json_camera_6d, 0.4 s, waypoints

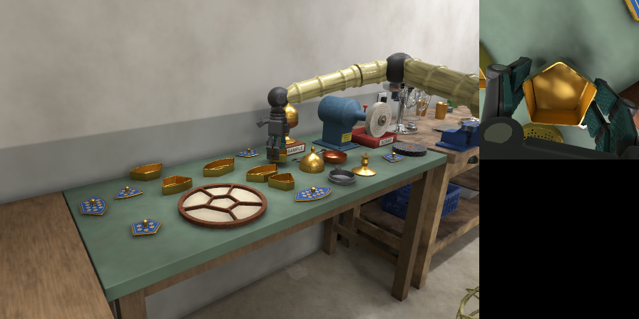R 153 -27 1383, 0 94 34, 39 -31 87, 79. Base. Camera 499, -1 -94 -34
{"arm": {"position": [0.153, -0.027, 1.383], "rotation": [-0.920, -0.136, 0.367, 0.391, -0.314, 0.865], "gripper": 0.079}, "base": [0.000, 0.000, 0.000]}

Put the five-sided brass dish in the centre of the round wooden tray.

{"arm": {"position": [0.099, -0.035, 1.277], "rotation": [-0.651, -0.256, 0.715, 0.759, -0.227, 0.610], "gripper": 0.069}, "base": [0.000, 0.000, 0.000]}
